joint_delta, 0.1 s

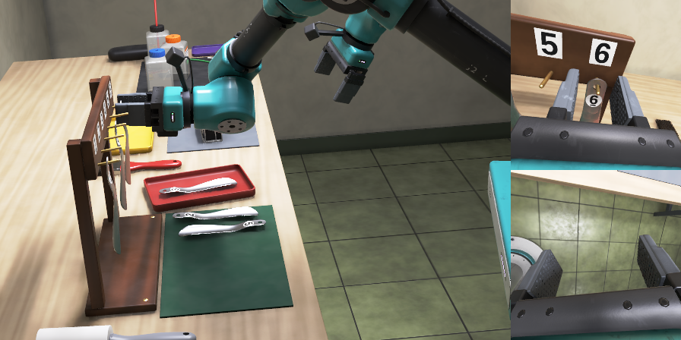R joints 10 13 127 106 -19 19, 472 -314 964, 48 -9 -87, 46 -82 34, 94. L joints -22 54 88 38 -67 138, 803 60 1035, 97 24 5, 24 -97 0, 41. Camera 308 1402 1512, 18 -90 -40, -98 -17 -6

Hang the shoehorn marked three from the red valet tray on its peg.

L499499503501498501500
